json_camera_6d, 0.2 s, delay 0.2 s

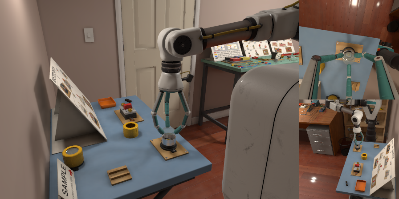R 66 102 687, 0 94 35, 5 35 -93, 39, tips 0 -27 199, 22 12 199, -22 12 199. Base. Camera 427, -1 -93 -37
{"arm": {"position": [0.066, 0.102, 0.687], "rotation": [0.999, -0.016, 0.046, 0.049, 0.354, -0.934], "gripper": 0.039, "thumb": [0.000, -0.027, 0.199], "index": [0.022, 0.012, 0.199], "middle": [-0.022, 0.012, 0.199]}, "base": [0.000, 0.000, 0.000]}

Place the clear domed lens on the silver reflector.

{"arm": {"position": [0.066, 0.109, 0.690], "rotation": [0.999, -0.018, 0.045, 0.049, 0.356, -0.933], "gripper": 0.025, "thumb": [0.000, -0.021, 0.197], "index": [0.013, 0.007, 0.196], "middle": [-0.013, 0.006, 0.196]}, "base": [0.000, 0.000, 0.000]}
